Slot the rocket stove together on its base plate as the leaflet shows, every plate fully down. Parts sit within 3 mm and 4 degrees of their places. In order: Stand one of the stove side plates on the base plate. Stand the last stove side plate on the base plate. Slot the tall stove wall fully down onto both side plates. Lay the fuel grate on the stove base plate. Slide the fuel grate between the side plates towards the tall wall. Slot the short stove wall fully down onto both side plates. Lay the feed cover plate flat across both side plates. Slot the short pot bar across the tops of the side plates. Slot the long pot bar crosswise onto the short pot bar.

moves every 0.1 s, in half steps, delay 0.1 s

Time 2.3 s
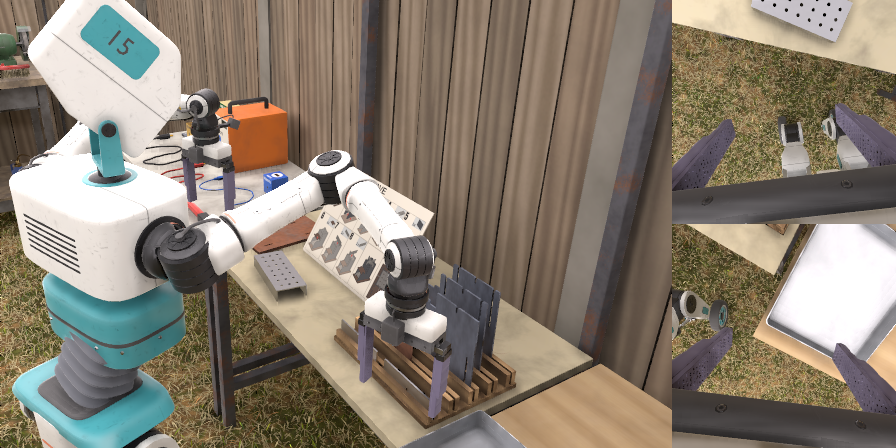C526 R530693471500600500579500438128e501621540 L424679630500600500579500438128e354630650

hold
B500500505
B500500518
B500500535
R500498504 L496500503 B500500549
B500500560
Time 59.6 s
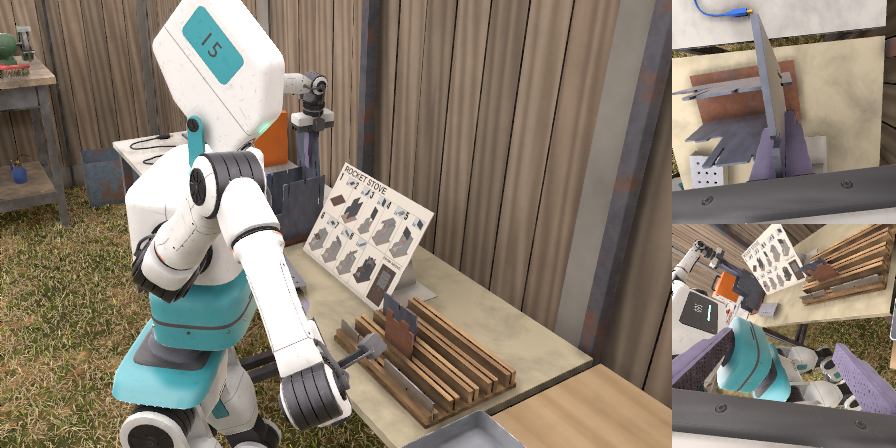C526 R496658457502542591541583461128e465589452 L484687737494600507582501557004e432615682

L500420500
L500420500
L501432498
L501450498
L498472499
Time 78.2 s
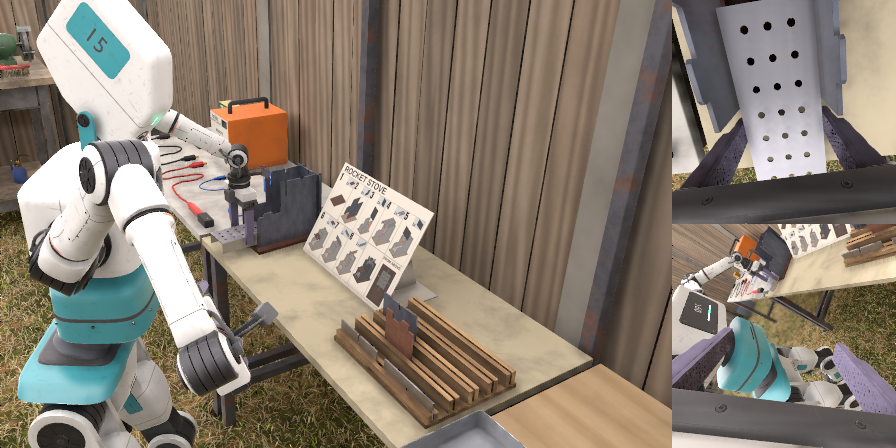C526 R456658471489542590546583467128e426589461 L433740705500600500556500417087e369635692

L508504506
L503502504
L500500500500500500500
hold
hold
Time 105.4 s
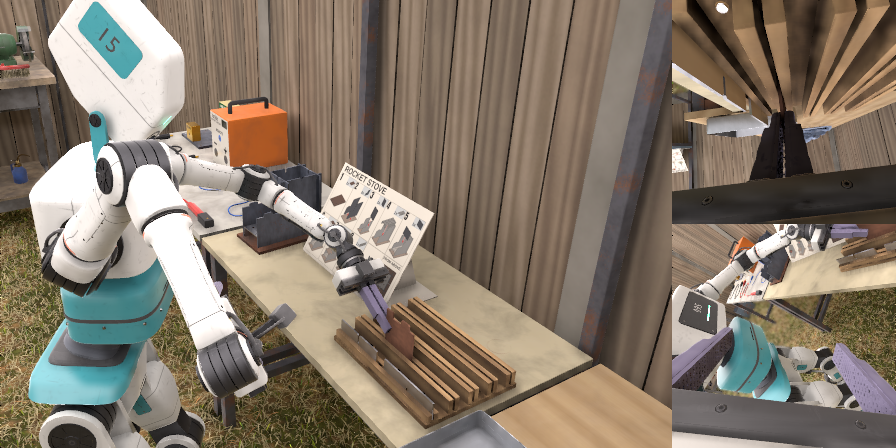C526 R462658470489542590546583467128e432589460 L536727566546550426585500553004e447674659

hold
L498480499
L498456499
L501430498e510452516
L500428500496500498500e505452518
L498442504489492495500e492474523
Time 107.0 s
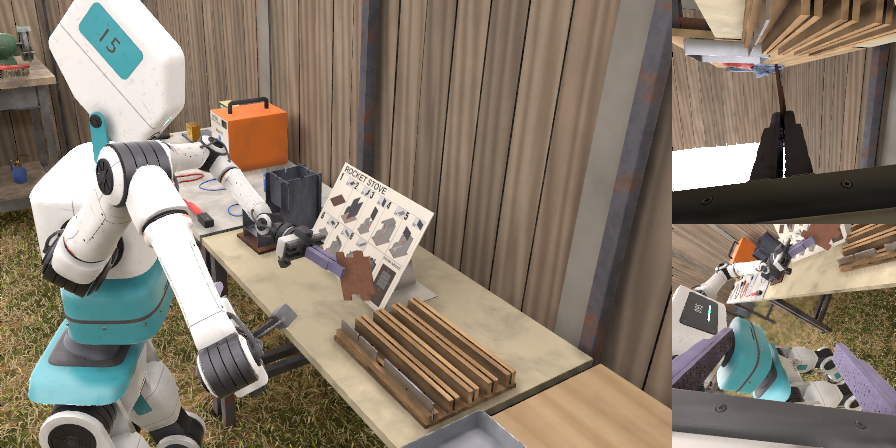C526 R462658470489542590546583468128e432589460 L505703595574509433564518574004e409662689

L421496573475486497500
L420498575472484498500
L421502578471484502500
L423506579470484503500
L424506581470484503500
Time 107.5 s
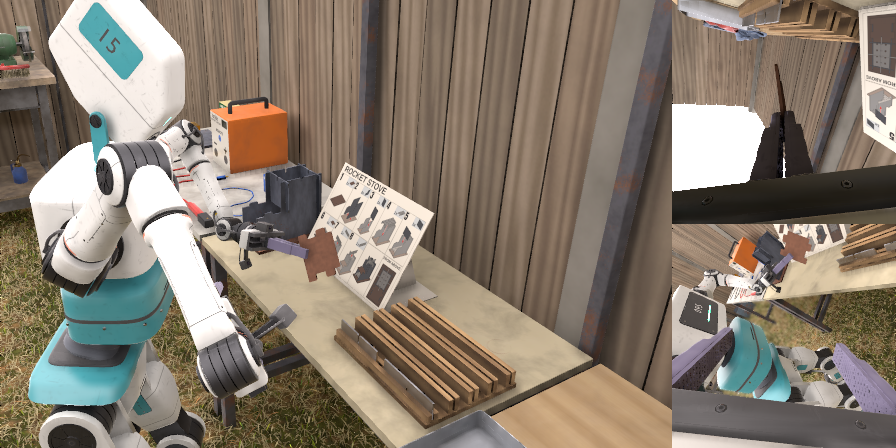C526 R462658470489542590546583468128e432589460 L482702616584493445553539576004e392653693

L425504584471482504500
L427502585471482506500
L429500588471482506500
L434500593470482508500
L437498596470484508500
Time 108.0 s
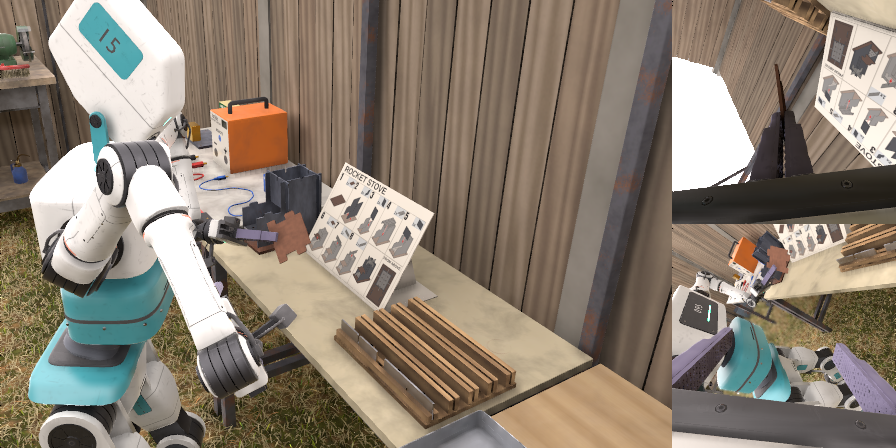C526 R462658470489542590546583467128e432589460 L462702640592486464537563569004e385644693

L440496598472484509500
L440496598472482513500
L441498601473480516500e480460495
L441498601476480517500e475456492
L443500601477480520500e478454490
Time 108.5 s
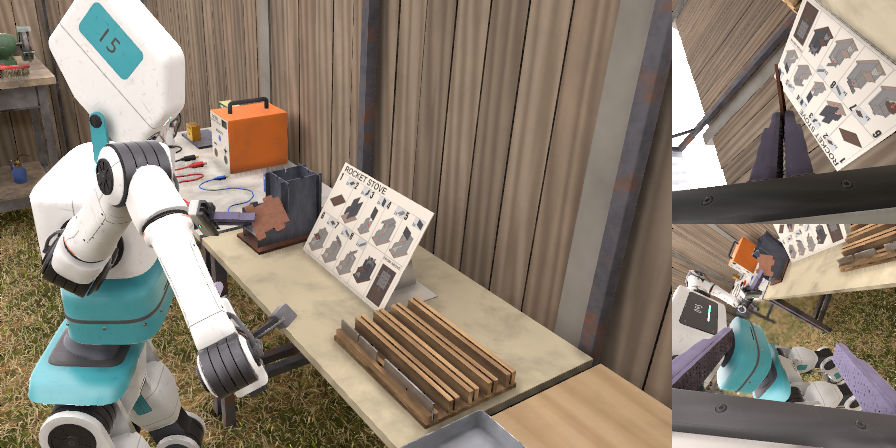C526 R462658470489542590546583467128e432589460 L445701666598492484516583554004e380633692

L449504604476480522500e487456490
L452506606477480520500
L459512609479478521500
L466516608480478519500
L473516594483480516500
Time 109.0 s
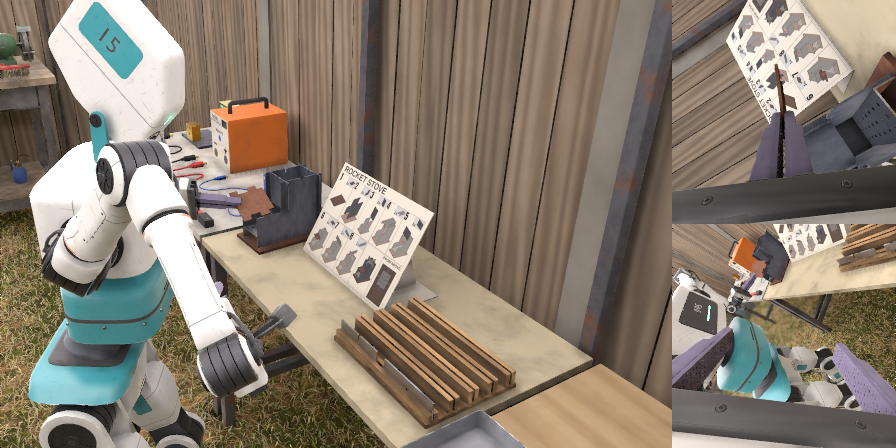C526 R462658470489542590546583467128e432589460 L433704695599511503489593535004e378622689

L482514576488482512500
L491508542493490506500
hold
L500498500
hold
hold
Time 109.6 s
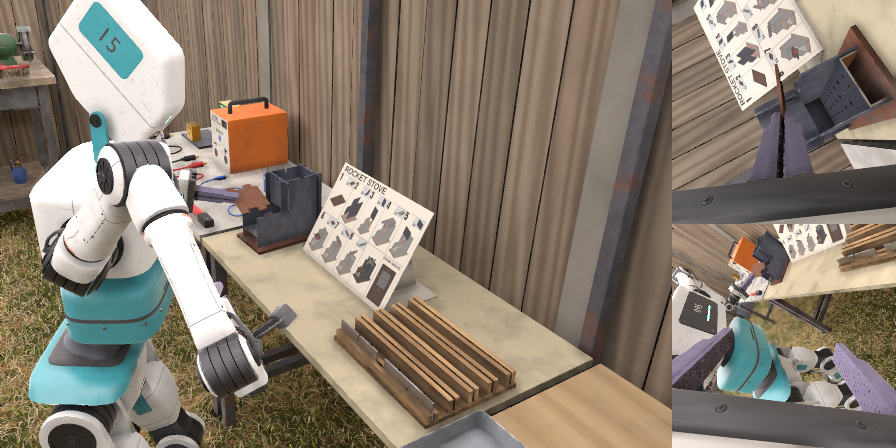C526 R462658470489542590546583467128e432589460 L430706706598518510480594528004e378621689

hold
L501498498
L502498496
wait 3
L512504508501498498500
L521510517
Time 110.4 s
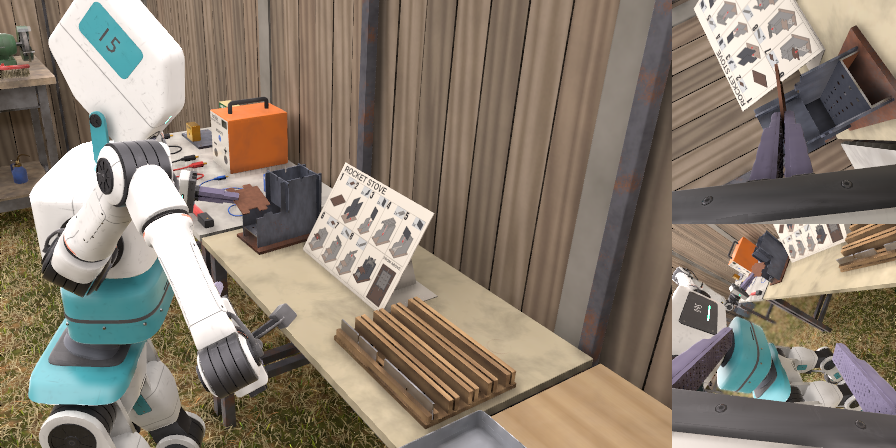C526 R462658470489542590546583467128e432589460 L431706706598518510480594528004e378621689

L523512517
L521512517501500498500
L522508515
L520504514
L518504513
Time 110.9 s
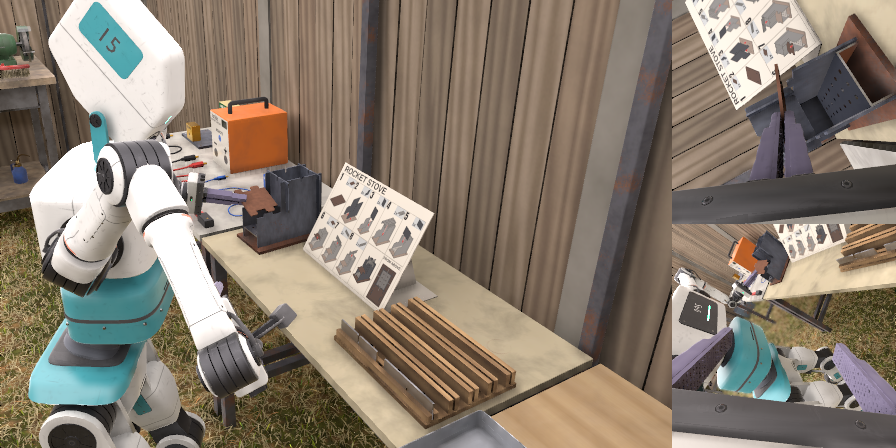C526 R462658470489542590546583467128e432589460 L437709710598517510481594528004e379624690

L518504513
L512510508499500497500
L505516503495500496500
L501518498493498492500
L501518498491500491500
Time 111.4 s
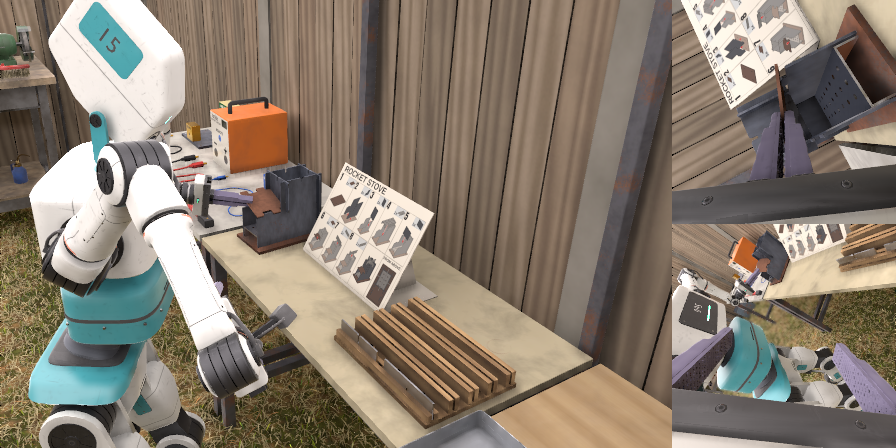C526 R462658470489542590546583467128e432589460 L440712712598515510483595526004e380630692

L500516500486500491500
L500512500483500490500
L500510500482500487500
L500510500482500487500
L500508500484500488500
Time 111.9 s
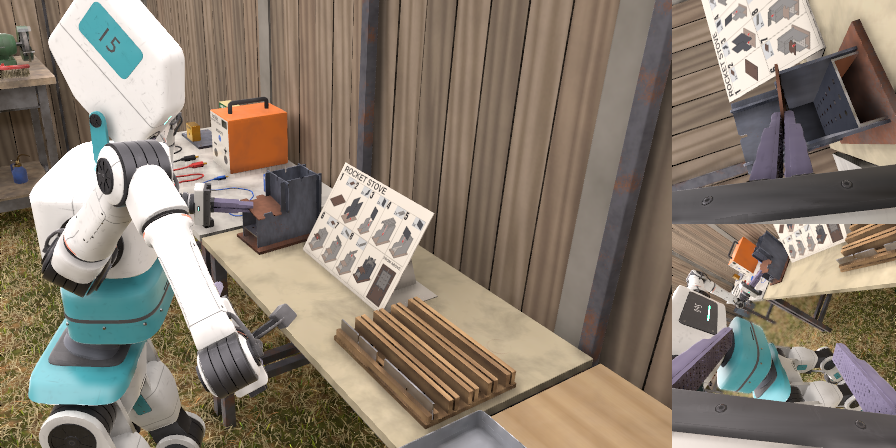C526 R462658470489542590546583467128e432589460 L440717712599507509492599511004e383640693

L500506500487500490500
L500506500490500493500
L500504500494500495500
hold
L500500500
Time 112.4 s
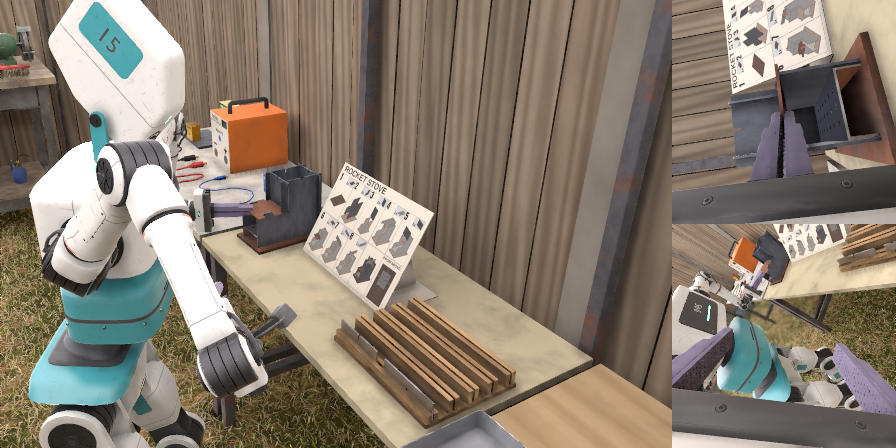C526 R462658470489542590546583467128e432589460 L440719713600500508500600501004e385646693

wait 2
L498500499500500500514
hold
L496500500
hold
L494500499
L492500498
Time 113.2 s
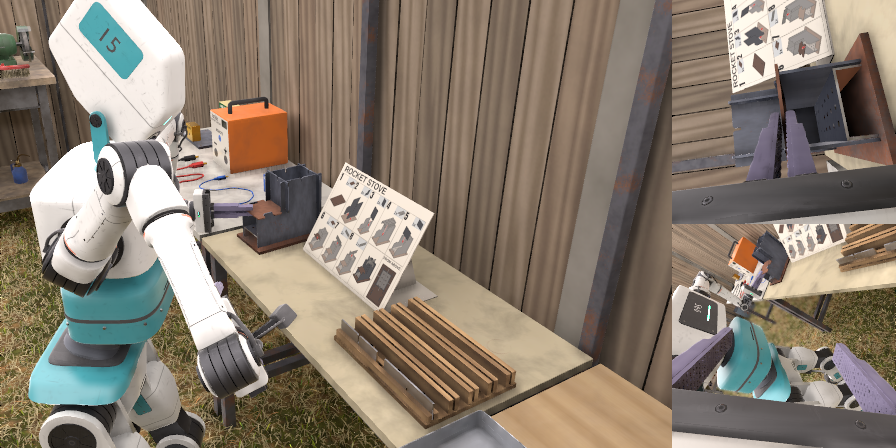C526 R462658470489542590546583467128e432589460 L440719713600500508500600501018e385646693

L476502495
L455502492
L438500491
L433500488500500500512
L453504478498504504500
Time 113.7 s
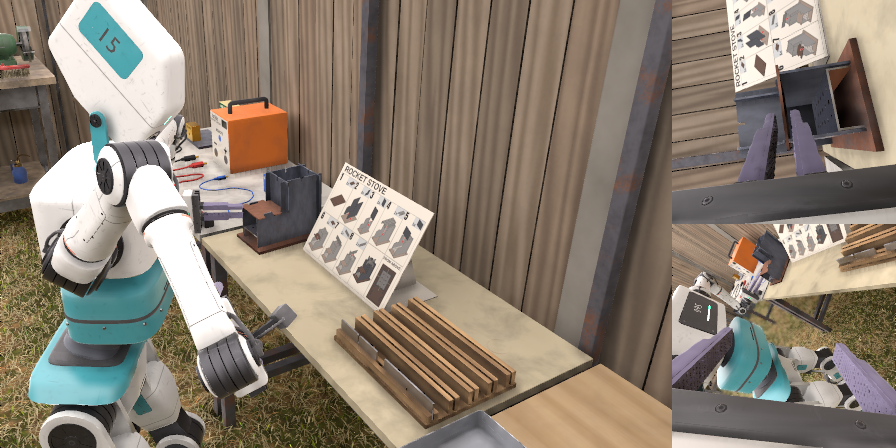C526 R462658470489542590546583467128e432589460 L428719711600501508499600501018e385649693

L482510463498510510500
L515516441496510514500
L537522422494508517500
L553526412495508520500
L560526411497508521500
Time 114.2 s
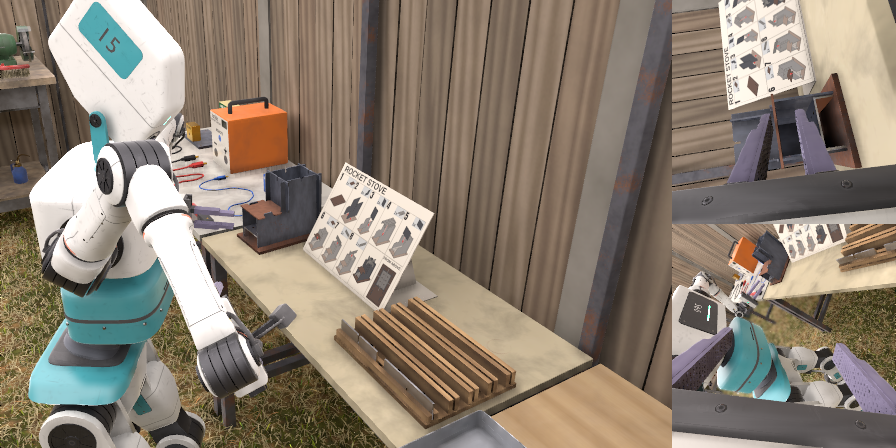C526 R462658470489542590546583467128e432589460 L430723696599512502488599498030e384642693

L566524412498506519500
L571524416498502519500
L573522420497502521500
L576520423497502521500
L578518429497500521500
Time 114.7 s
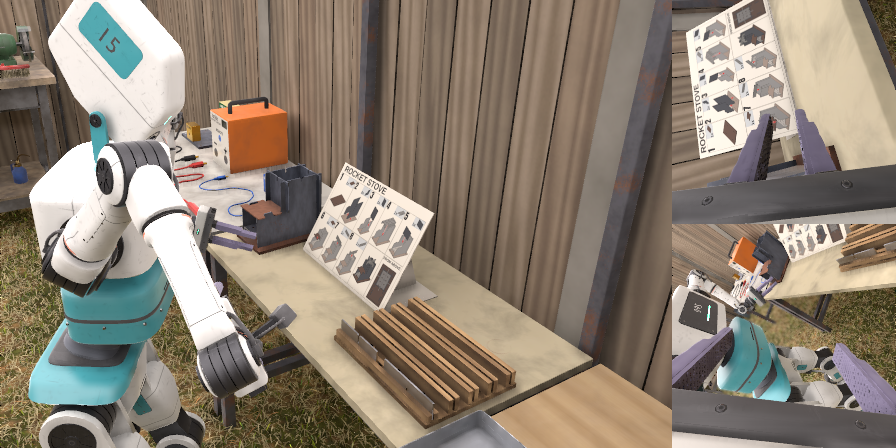C526 R462658470489542590546583467128e432589460 L449729673595530498470595496030e383636693

L582518430497498521500
L582516430497496521500
L581512432497496521500
L577508430498496523500
L571506430496496527500
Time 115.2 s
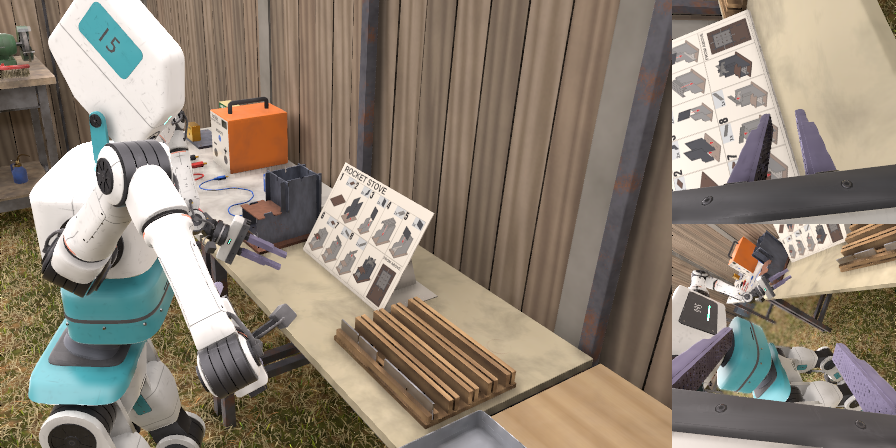C526 R462658470489542590546583467128e432589460 L471734654588548500452588492030e387644694

L564502431496494527500
L559500431496492527500
L556498429496492531500
L555494422495492533500e598564471
L555490417496490536500e620558457
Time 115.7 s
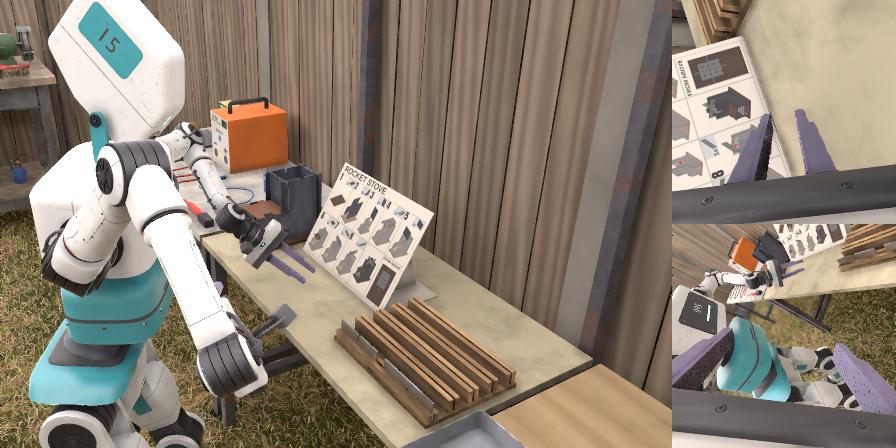C526 R462658470489542590546583467128e432589460 L489733634572569503432572484030e405662690

L554488415495490538500e629546442
L550486413494490537500
L549484410494488535500
L545480409494486535500
L544478408494484532500
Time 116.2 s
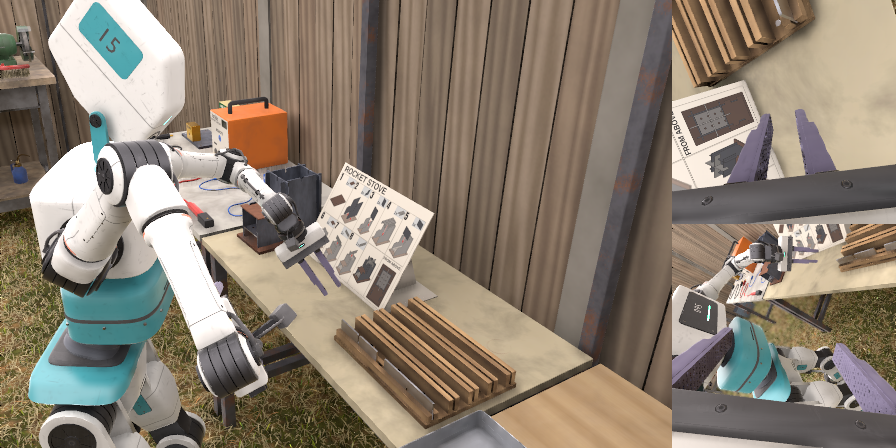C526 R462658470489542590546583467128e432589460 L504729610545589505414544474030e439670669

L543480405492482531500
L539484403493480530500
L534496401493480530500
L528510398493480530500
L521520408493482528500
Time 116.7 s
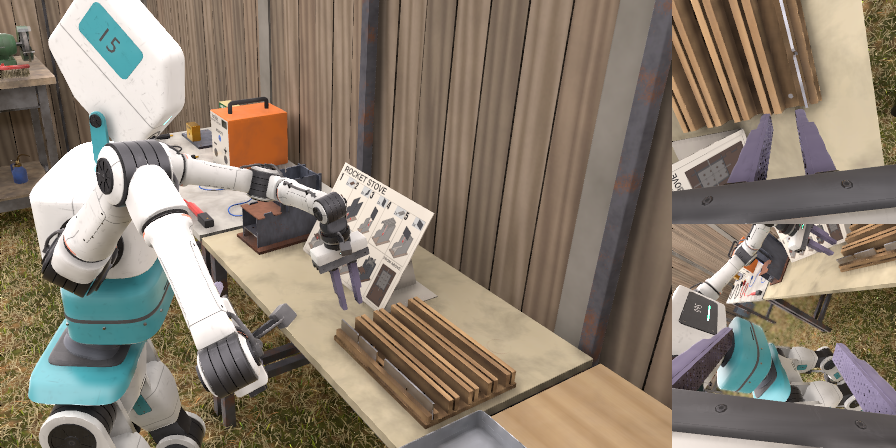C526 R462658470489542590546583467128e432589460 L515725584515599503412515456030e460668636

L518522424494486522500
L512518452495492511500
L507508481496496503500
L503504499
hold
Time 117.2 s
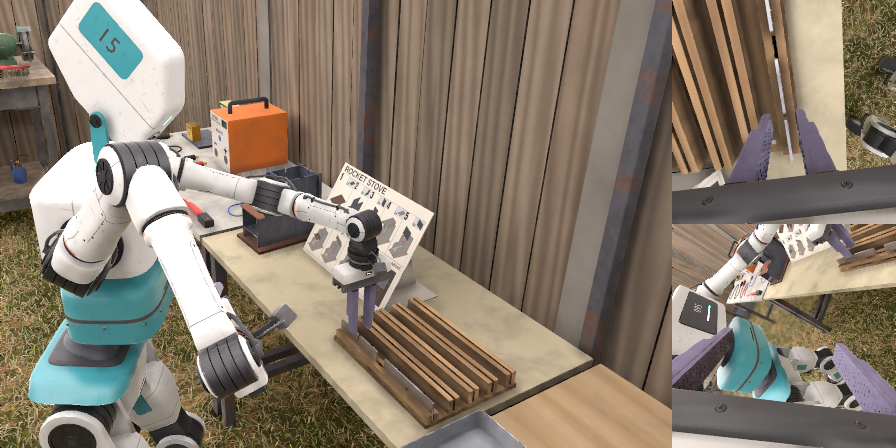C526 R462658470489542590546583467128e432589460 L518729570500600500415500448030e463667621

hold
hold
hold
L501502503
hold
hold
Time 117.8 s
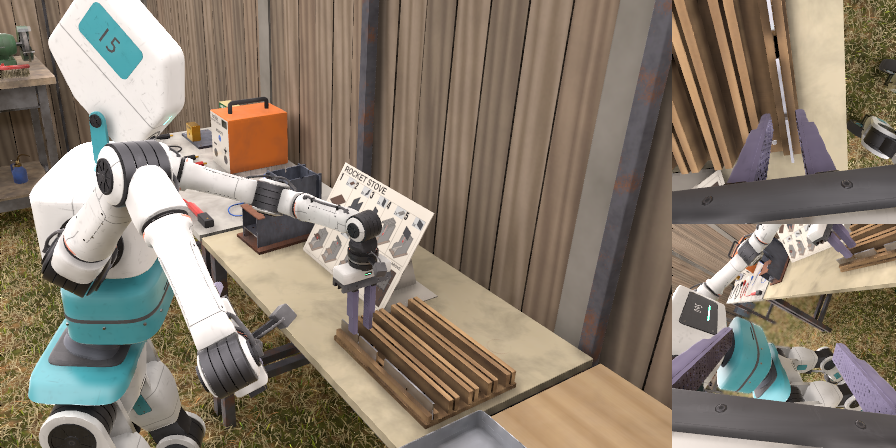C526 R462658470489542590546583467128e432589460 L518729570500600500415500448030e463667621

L500502500
L497520501
L497540501502500501470
L497540501
L498530499
L498516499
